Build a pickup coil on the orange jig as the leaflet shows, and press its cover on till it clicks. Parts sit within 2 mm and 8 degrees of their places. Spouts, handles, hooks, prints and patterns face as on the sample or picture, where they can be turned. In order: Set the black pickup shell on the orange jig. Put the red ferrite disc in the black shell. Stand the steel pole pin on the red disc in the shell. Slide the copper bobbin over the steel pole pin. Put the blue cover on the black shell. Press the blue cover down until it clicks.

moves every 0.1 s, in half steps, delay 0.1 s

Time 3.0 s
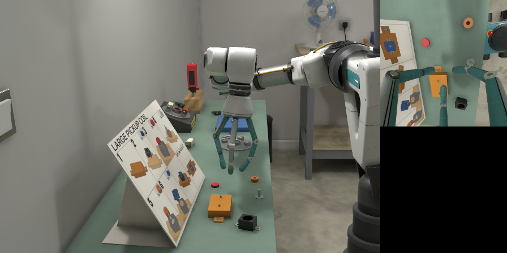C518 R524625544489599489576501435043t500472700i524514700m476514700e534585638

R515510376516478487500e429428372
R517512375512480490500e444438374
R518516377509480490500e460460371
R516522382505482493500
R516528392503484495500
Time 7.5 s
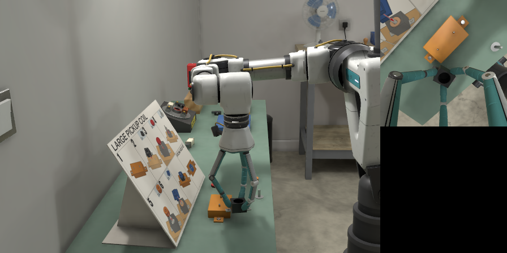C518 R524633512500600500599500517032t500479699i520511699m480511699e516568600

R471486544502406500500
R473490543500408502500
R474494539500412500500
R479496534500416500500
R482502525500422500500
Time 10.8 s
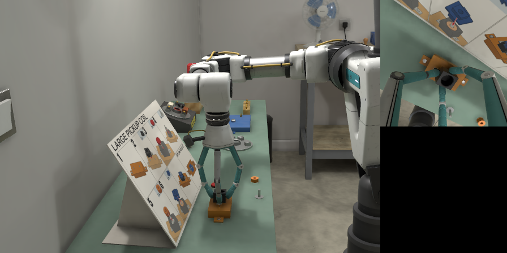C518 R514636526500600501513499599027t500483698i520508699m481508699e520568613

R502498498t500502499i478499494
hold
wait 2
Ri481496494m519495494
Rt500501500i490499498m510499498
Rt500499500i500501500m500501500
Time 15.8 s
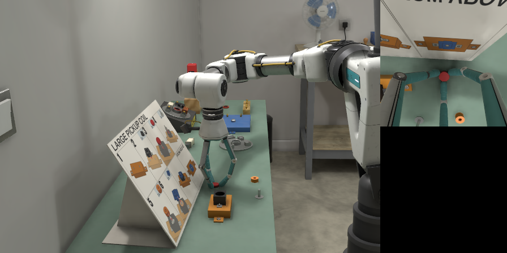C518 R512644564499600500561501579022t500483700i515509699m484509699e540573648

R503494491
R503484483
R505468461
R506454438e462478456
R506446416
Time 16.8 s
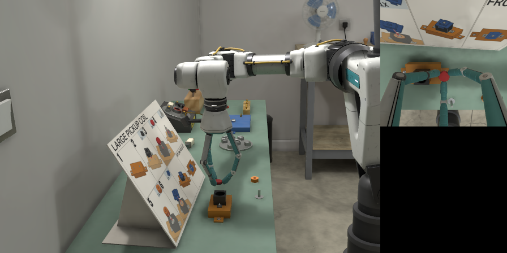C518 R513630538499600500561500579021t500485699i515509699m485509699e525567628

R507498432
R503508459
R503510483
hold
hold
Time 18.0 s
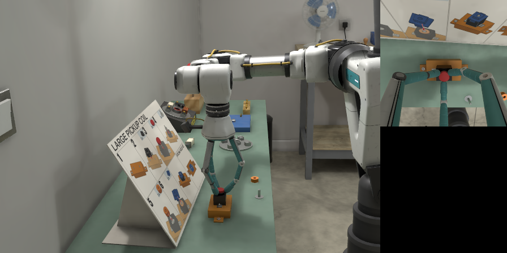C518 R514631527500600500561500579021t500485699i515509699m485509699e520567615

hold
hold
hold
Rt500502500i496498499m503497499
Rt500501500i499499500m501499500
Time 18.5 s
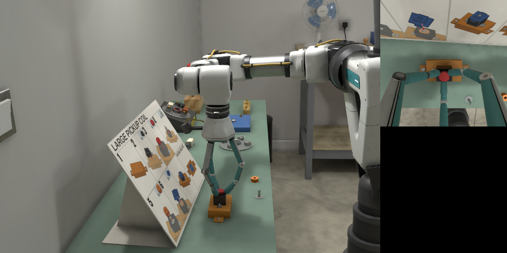C518 R514632527499600500561501579021t500485699i515509699m485509699e520567615

Rt500499500i501500500m500501500
Ri501501500m499501500
Rt500499500i501501500
hold
Rt500498500
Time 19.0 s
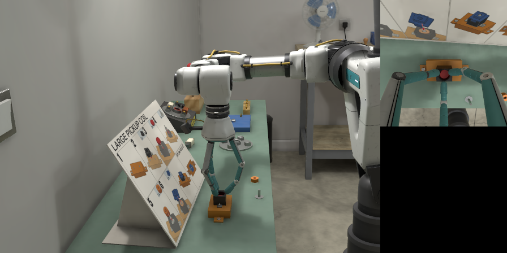C518 R514632527499600500561501579024t500483699i516510699m484510699e520567615

Rt500498500
Rt500498500m499500500
R504498499t500502500i498499500m501499500
R511494504t500504500i497498500m503498500
R522488510i497498500
R544486523t500503500i497498500m503498500
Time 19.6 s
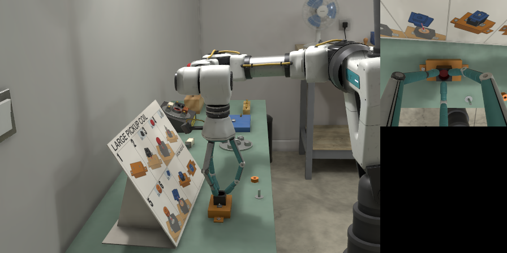C518 R514631527499600500561500579022t500483699i515509699m485509699e520567615

R567490537t500501500
R590498550t500504499i495497499m504497499
R601506556t500499500i499500500m500500501
R599514554t500503499i496498499m504498499e525508552
R587520548t500499501i502501501m500500501
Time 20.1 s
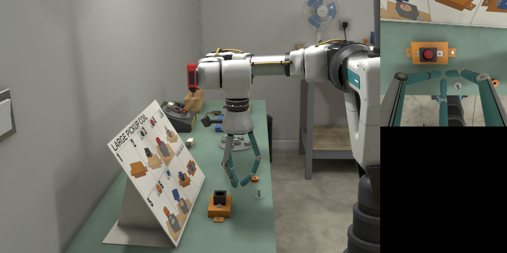C518 R529630536499600499561501579012t500487699i510506699m489506699e523568624

R565522534t500502500i497498499m504498499
R542522519t500499501i502501501m498501501
R519514507
R508506501
hold
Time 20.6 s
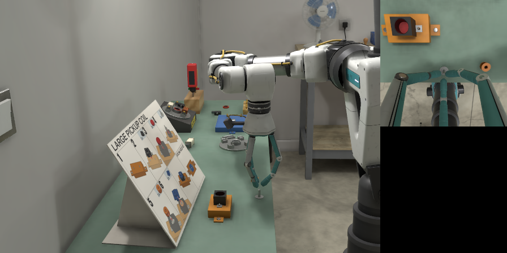C518 R542635543499600500561501579012t500487699i510506699m489506699e527570630

hold
R502512498
R502526498
R502528500
R502522500
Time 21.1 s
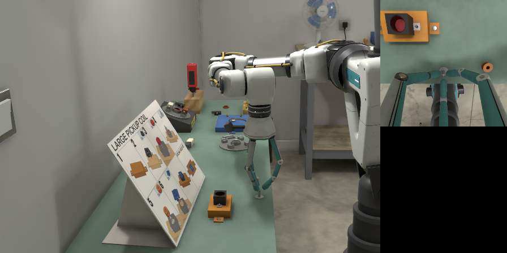C518 R542638543500600500561500579013t500487699i511507699m488507700e527571630

hold
R502504498
hold
hold
Rt500505500i496497500m505497500
hold
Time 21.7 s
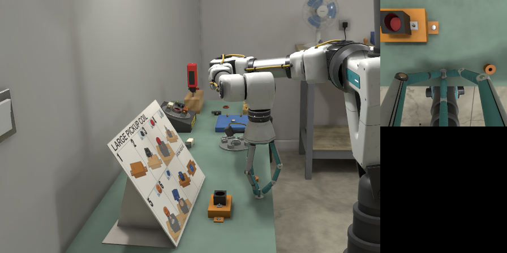C518 R542640543500600500561500579013t500487699i511506700m489507700e527573630

Rt500505500i496497500m505497500
Rt500501500i495498500m501500500
Rt500504499i495497498m505497498
Rt500508497i490495495m511494495
R501492496t500506497i493496496m509495496
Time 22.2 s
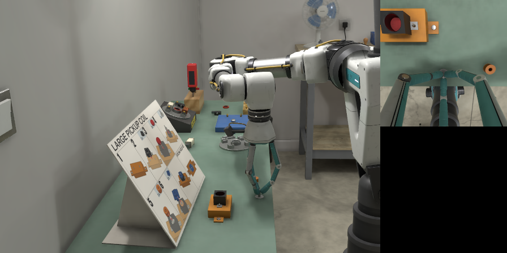C518 R542640543499600500561501579004t500492700i507504700m492504700e527573630

R497480494
R481460485
R459444473
R434438459
R412442446
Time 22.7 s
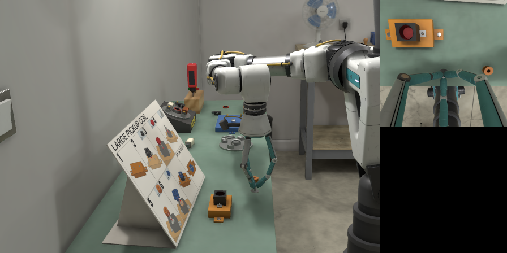C518 R537633541500600500561500579003t500492699i507504699m493504699e526570628

R402454440
R400468440500500500500i492496497
R416484447
R441500463500500500500t500506498i491495496m509494496
R468508479t500507498m510494496
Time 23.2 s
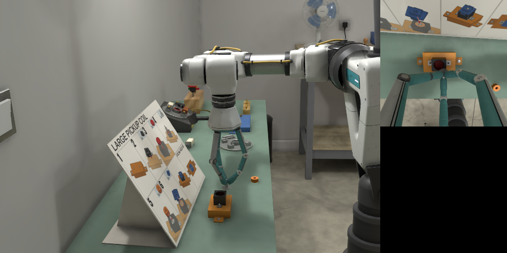C518 R517626529501600500561499579003t500492699i507504699m493504699e521565617

R488506490i490494496
Rm511494496
hold
hold
R500500498500500500500
R500502498499500494500
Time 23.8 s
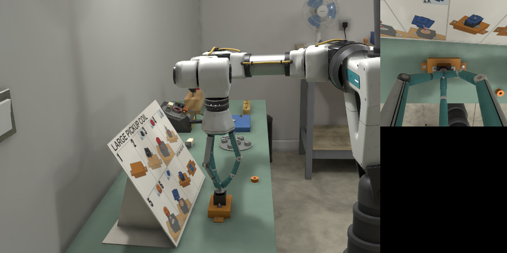C518 R514627527500600500561500579003t500492699i507503699m493504699e520565615

R500506498499500492500
R500508498
R502510498
R504512499
R502512500
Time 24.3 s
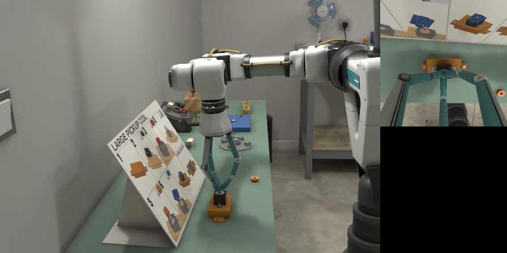C518 R514629527504600499561498579003t500492699i507503699m493504699e520567615

R502512500
R502512498
R502512498
hold
hold
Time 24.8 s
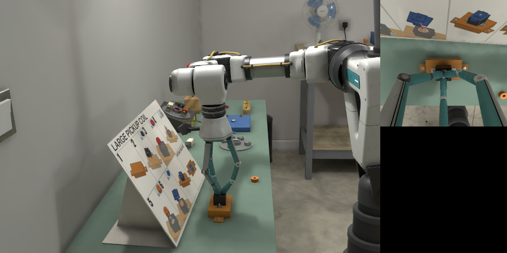C518 R514632527504600499561498579003t500492699i507503699m493504699e520569615

hold
R502500498502500500500t500505498i494497497m507496497
Rt500501500i498499500m502499500
Rt500499500i501500500m499500500
Rt500498500i501501500m499501500
Rt500498500i502501500m498501500
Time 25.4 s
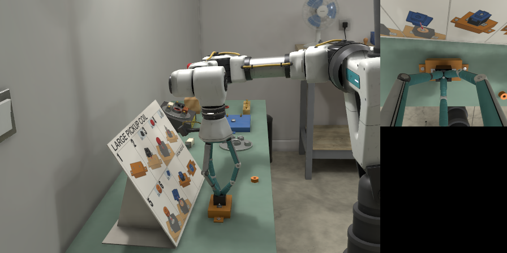C518 R514632527504600500561497579005t500491699i508504699m492504700e520569615

Rt500498500i502501500m498501500
Rt500493500i507504500m493504500
Rt500487500i511507500m489507499
Rt500486501i512508501m488507500
Rt500486502i511507502m489507501
R500498498t500491502i508505502m497502501
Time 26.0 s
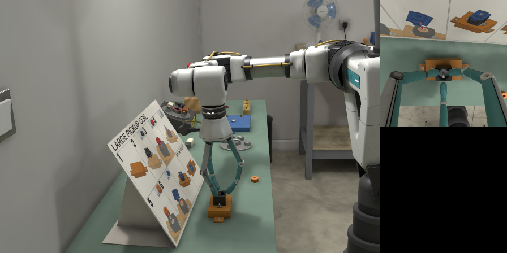C518 R514632527504600500561498579029t500480698i517510698m480511699e520569615

R502486498t500499500i500500501m503498499
R505472505t500509498i492495498m510494497
R518458523t500512498i488493497m511493497
R534456547t500508498m508496498
R553476574t500497502i505503503m495503503e532486582
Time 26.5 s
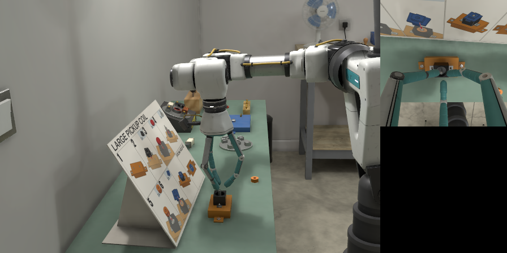C518 R515627529504600500561497579014t500485698i511506697m488506697e520567616

R565500594500500502500i508504503m493504503
R573518605500500502500t500495502
R573526605500500502500
R572532603500500502500
R570538600
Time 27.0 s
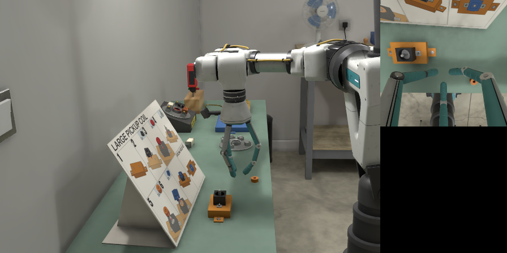C518 R529629551502600499561499579027t500480700i517510700m483510699e530566636

R567540594502500502500
R559540581502500502500
R542534558
R526526532
R510514512
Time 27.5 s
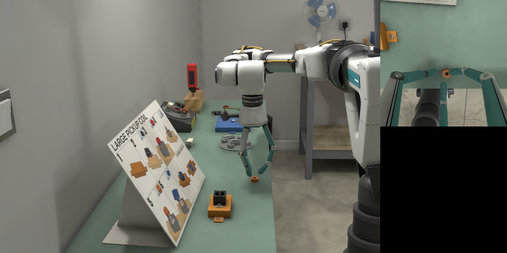C518 R542638570500600500561500579027t500480700i517510700m483510699e549571657

R504506501
R502500498500500502500
hold
R502498498
hold
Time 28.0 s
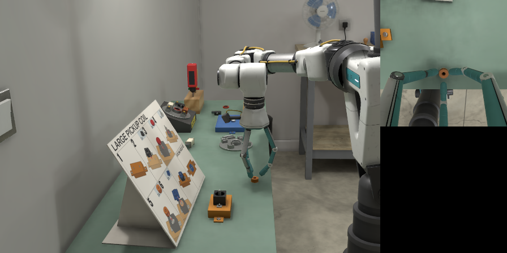C518 R542639570500600500561500579027t500480700i517510700m483510699e550571658

R502502498
R502512498
R502522498
R502522498
R502516498
R502508498
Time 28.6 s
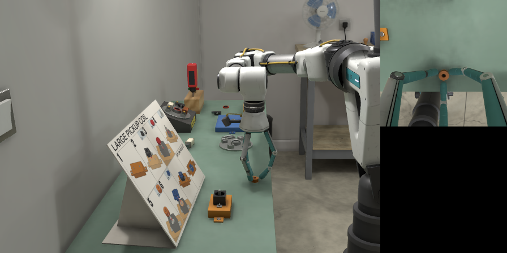C518 R542642570500600500561500579027t500480700i517510700m483510699e550573658

hold
hold
hold
Rt500504500i496498500m503498500
Rt500505500i495497500m504498500
Rt500505500m504498500
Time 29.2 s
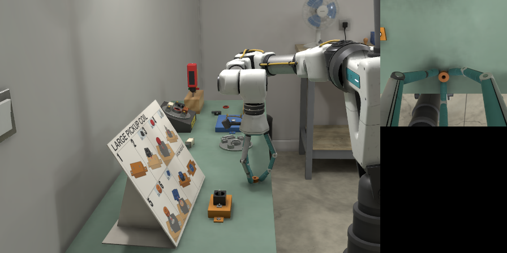C518 R542643570500600500561500579023t500482700i515509700m484509699e550574658

Rt500501500i499500500m501500500
Rt500504498i494497497m506497498
Rt500507497i490494496m510494496
R501496496
R496490490i491495497
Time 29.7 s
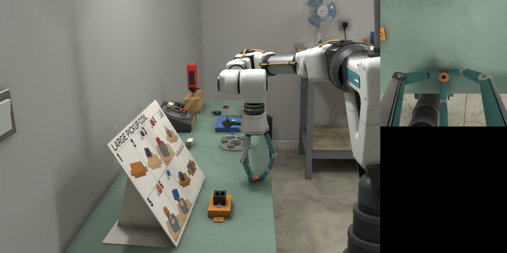C518 R542643570500600500561500579019t500485699i514508699m486508699e550574658

R488480478m508495497
R474470458e460484466
R463462435
R449458417
R443456406
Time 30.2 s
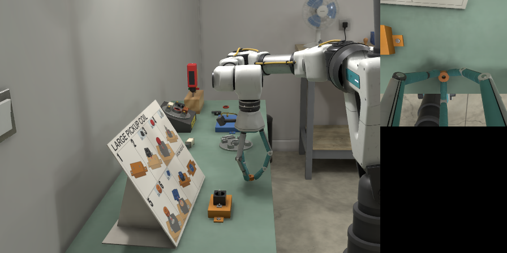C518 R537638562500600500561500579019t500485699i514508699m486508699e543572652

R441458403
R441460403500500500500
R438462401
R441466403
R444472408
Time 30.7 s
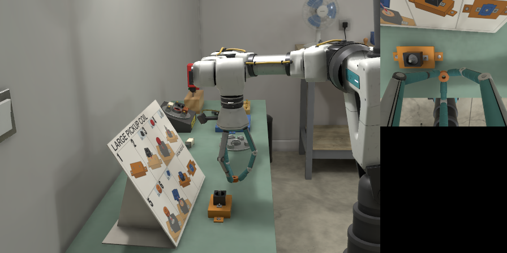C518 R522629539501600500561499579019t500485699i514508699m486508699e525567626

R452482419
R466492441
R477502463
R491502483
Ri490496497
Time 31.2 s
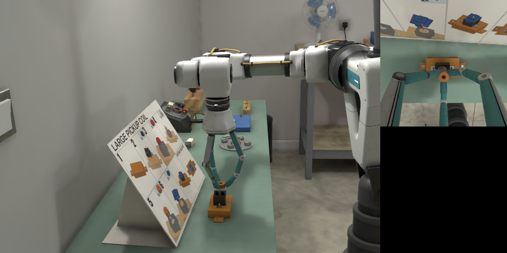C518 R514627527500600500561499579019t500485699i514508699m486508699e520566615

R502498498
hold
hold
R502500498t500505499i492496497
R501502496t500503499i494497498m506496498
R499504496502500498500
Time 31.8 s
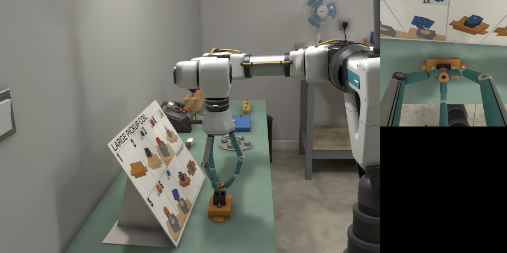C518 R514627527500600500561500579019t500485699i513508699m486508699e520566615

R499508496
R500510498t500504499m506497498
R502512498
R502512498
R502512498
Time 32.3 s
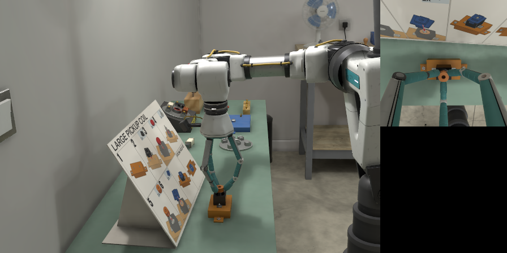C518 R514630527501600501561499579019t500484699i513508699m485508699e520567614

R502510498
hold
hold
hold
Rt500502500i497498499m503498499
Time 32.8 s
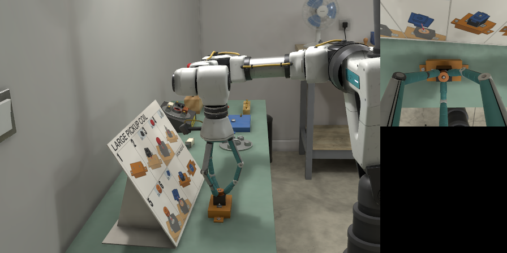C518 R514632527501600500561499579019t500484699i513508699m485508699e520568614

Rt500501500i499500500m501500500
Rt500499500i501501500m499500500
Rt500498500i501501500m499501500
Rt500497500i502501500m498501500
Rt500497500i503502500m498501500
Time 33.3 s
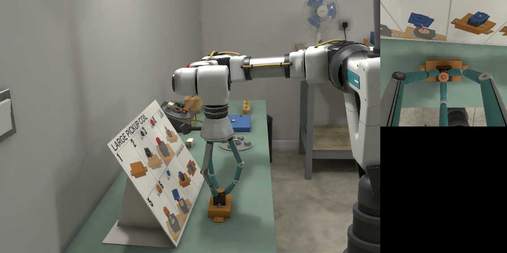C518 R514632527501600501561499579022t500482699i514509699m484509699e520568614

Rt500491500i508505500m493504500
Rt500489500i509505500m492505500
Rt500492500m494504500
Ri504502500
R502494502500498500500
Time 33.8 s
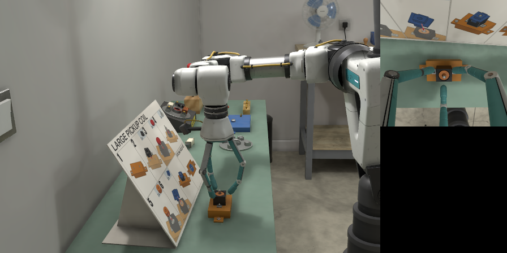C518 R514632527501600501561499579044t500471699i524514699m475514700e520568614

R502486510500496500500t500501500
R499478531500492500500
R498474561500488500500
R499478589500482500500
R499486612500478500500e551488607
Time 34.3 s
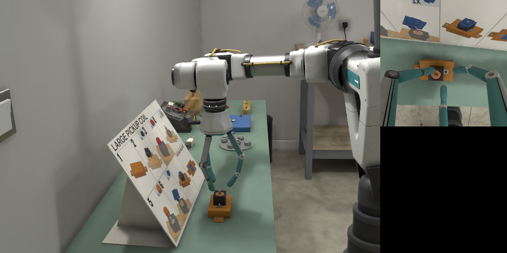C518 R513628534501600500557499582045t500471699i525515699m475514700e521567619

R499494622500474500500
R497498626500470500500
R497500626500468500500
R495504625502466500500
R491506625502464500500
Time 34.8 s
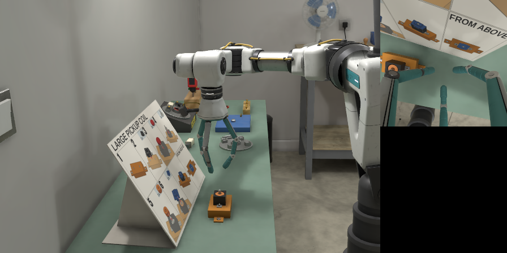C518 R512628564501600500535500594045t500471699i525515699m475514700e539566648

R489508624502462500500
R485510624500462500500
R480512623500462502500
R474514622500464502500
R468514621500464500500e575494548
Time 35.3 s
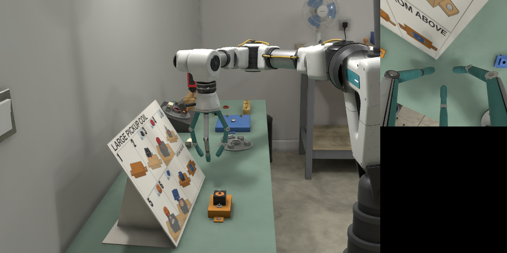C518 R509630589500600500510500600045t500471699i525515699m475514700e554567662

R459516617500466500500
R451518614502466500500
R443520603502470502500
R434522588500472502500
R434520566500476502500
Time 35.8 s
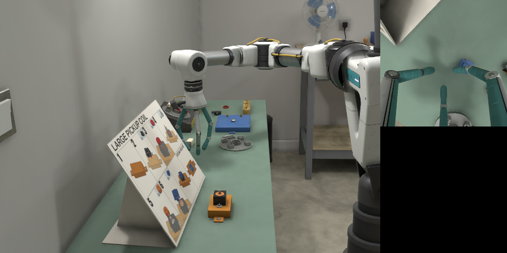C518 R498635615501600500485500599045t500471699i525515699m475514700e567566670

R446516542500480502500
R465510518502484502500
R483504505
hold
hold
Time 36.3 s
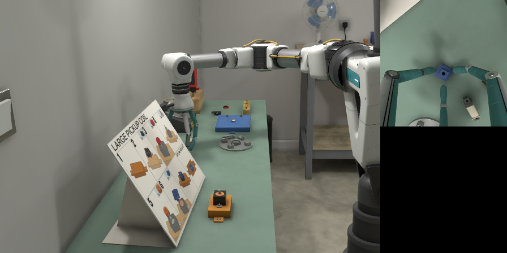C518 R489638623500600500473500596045t500471699i525515699m475514700e565567669

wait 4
R502496498
hold
hold
R504514497
R504528497
R504534499
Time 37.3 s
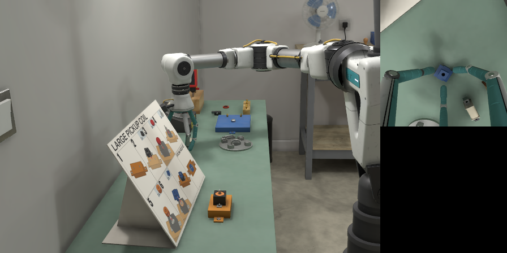C518 R488639622500600500473500596045t500471699i525515699m475514700e564568668

R504526499
hold
R502504498
hold
R502500498
hold
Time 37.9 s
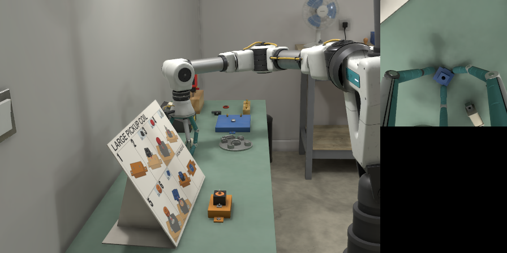C518 R489644623500600500473500596045t500471699i525515699m475514699e565569669

Rt500502500i498499500m502499500
Rt500505500i496498500m504498500
hold
Rt500504500i497498500m504498500
Rt500504500i497498500m504498500
Rt500501500i500499500m500499500
Rt500505498i494496498m507496498
Rt500510497i487492496m513492496
R504500497t500513496i482490494m518490494
R512494490500502500500i483490495
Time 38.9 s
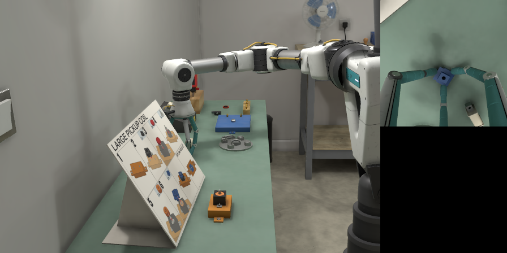C518 R489644623500600500473500596034t500478699i521512699m479512699e565569669

R523488480
R544480460500506500500m516490495
R563472439500508500500
R575470418500510500500
R579470405500510500500e498490500
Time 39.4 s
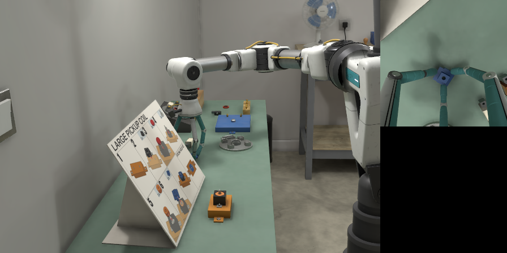C518 R498640613500600500477500597034t500478699i520512699m479512699e567569670

R576472396500512500500
R571472391500514498500
R564472386498514498500
R557472381498516498500
R548474378500516498500
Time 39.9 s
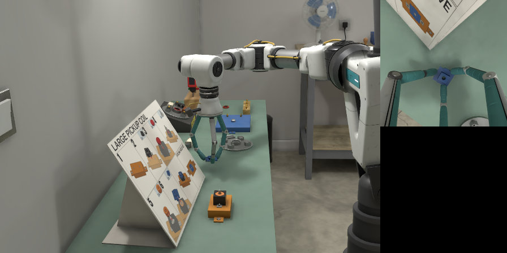C518 R512635592500600500486500599034t500478699i520512699m479512699e561568667

R540476376500516498500e419498439
R531476373500516500500e412496426
R522476370500516500500e410494414
R514478370500516500500e413496407
R506480369498516500500
